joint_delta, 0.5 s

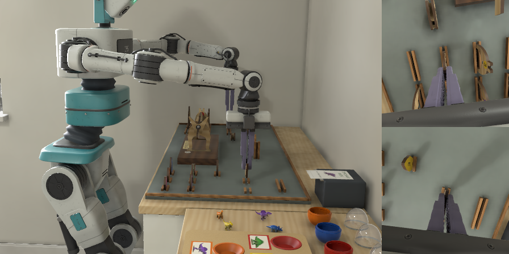R joints 87 32 -97 59 -88 81 -68, 597 -266 64, 0 0 -100, 100 10 0, 5. L joints 98 61 -104 82 -85 83 -65, 503 418 109, 0 0 -100, -100 -8 0, 6. Torso joints 361. Base. Camera 612 -1636 466, -13 97 -20, 99 14 1

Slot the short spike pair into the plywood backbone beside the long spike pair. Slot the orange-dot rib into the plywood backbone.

R553535515619511557381495 L575492539576529601764495 B500500500
